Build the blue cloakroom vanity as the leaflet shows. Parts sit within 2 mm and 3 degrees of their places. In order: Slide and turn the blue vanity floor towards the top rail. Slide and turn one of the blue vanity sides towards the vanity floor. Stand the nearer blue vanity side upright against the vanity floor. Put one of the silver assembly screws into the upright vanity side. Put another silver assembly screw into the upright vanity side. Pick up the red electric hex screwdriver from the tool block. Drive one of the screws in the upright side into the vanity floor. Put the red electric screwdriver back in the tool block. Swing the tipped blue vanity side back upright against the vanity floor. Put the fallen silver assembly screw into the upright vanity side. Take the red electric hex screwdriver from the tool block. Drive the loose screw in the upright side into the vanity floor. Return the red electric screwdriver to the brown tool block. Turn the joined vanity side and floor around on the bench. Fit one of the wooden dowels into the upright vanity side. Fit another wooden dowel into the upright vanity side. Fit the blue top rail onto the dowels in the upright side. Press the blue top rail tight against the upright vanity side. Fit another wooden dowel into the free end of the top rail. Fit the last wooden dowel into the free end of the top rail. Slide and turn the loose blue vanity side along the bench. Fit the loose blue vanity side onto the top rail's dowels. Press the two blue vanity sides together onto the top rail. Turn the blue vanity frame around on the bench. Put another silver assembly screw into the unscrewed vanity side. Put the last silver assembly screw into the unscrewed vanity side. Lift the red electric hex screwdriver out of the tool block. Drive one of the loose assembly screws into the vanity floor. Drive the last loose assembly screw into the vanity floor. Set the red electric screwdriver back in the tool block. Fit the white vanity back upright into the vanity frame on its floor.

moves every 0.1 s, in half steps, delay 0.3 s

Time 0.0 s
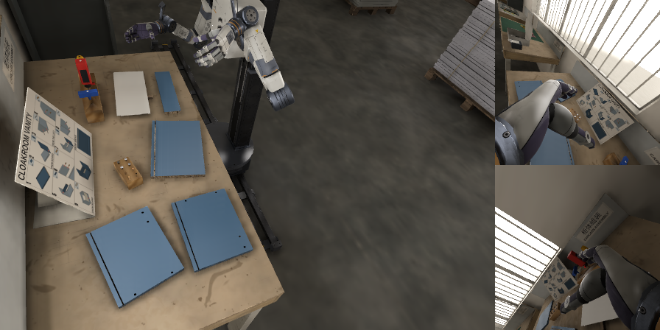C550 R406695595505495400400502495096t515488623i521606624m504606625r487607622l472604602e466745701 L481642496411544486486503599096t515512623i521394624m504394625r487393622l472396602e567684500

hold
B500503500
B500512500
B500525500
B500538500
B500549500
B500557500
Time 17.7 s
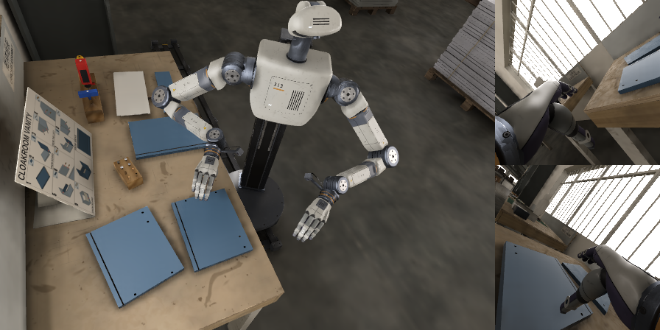C550 R497733407488575435485433427096t515488623i521606624m504606625r487607622l472604602e446713516 L583734374460577450548564560096t515512623i521394624m504394625r487393622l472396602e682716455

L397498449500524500500
L395498450500524500500
L395498450501524502500
L395498450501524502500
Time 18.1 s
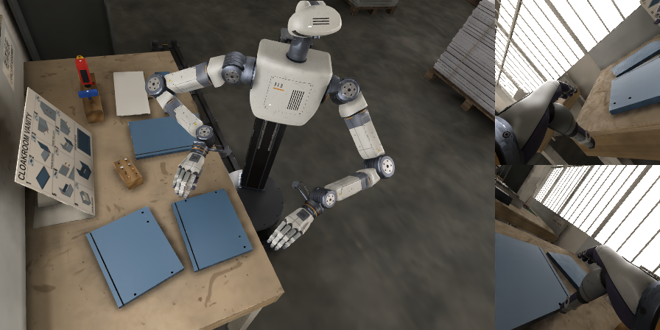C550 R485733408484577438479436426096t515488623i521606624m504606625r487607622l472604602e442707518 L561733364452577458558564551096t515512623i521394624m504394625r487393622l472396602e668710437

L395498450500522500500
L395498450500522500500
L398498451500522500500
R498500501500500500500 L419498459499518498500
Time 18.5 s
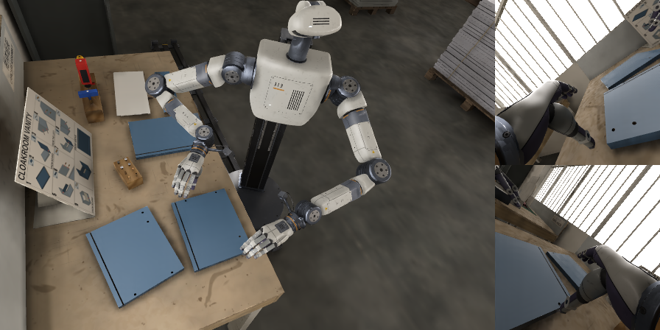C550 R485733408483577438479436426096t515488623i521606624m504606625r487607622l472604602e442707518 L540733355445577467565564541096t515512623i521394624m504394625r487393622l472396602e648694420

L443498470499514498500
L472500482
L491500494
hold
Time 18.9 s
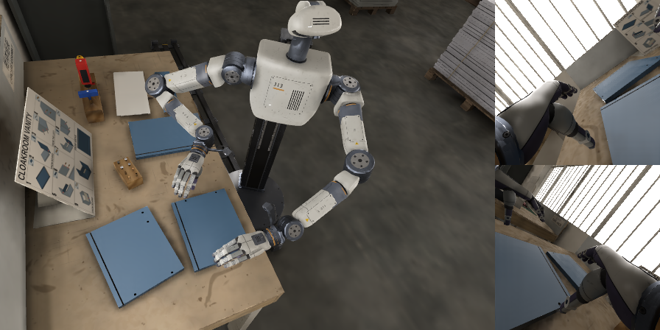C550 R485733408483577438479436426096t515488623i521606624m504606625r487607622l472604602e442707518 L521733347441577474570564531096t515512623i521394624m504394625r487393622l472396602e622680414

hold
R500500500
R500514500 L500514500
R502538499 L502538499
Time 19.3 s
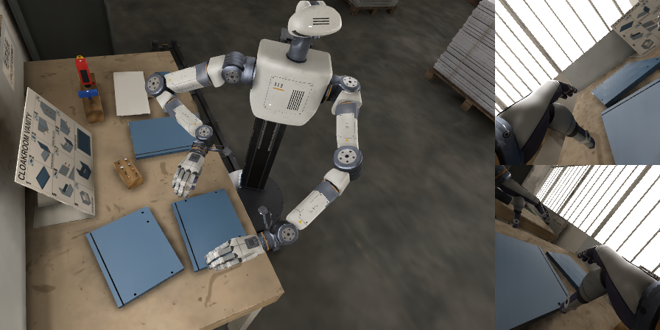C550 R485733408483577438479436426096t515488623i521606624m504606625r487607622l472604602e442707518 L519733345441577476571564530096t515512623i521394624m504394625r487393622l472396602e619680414

R502556499 L502556499
R500554500 L502556499
R501540497500498500500 L498540504
R505520492 L496520509
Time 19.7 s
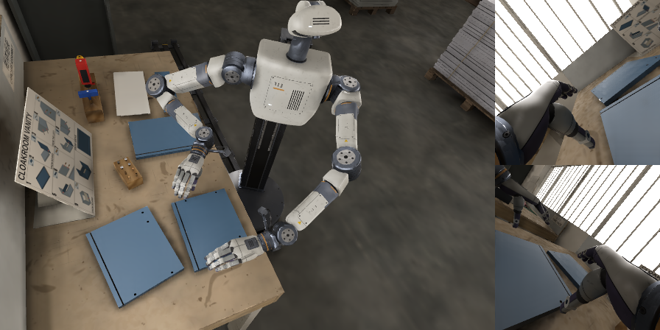C550 R486737408483577438479436426096t515488623i521606624m504606625r487607622l472604602e444710519 L519737345441577475571564530096t515512623i521394624m504394625r487393622l472396602e617685415

R509504485500496500500 L493504519
R509500477 L492502529
R497500481500498500500 L499504543501494502500
R481502496e488484500 L514504562501486502500
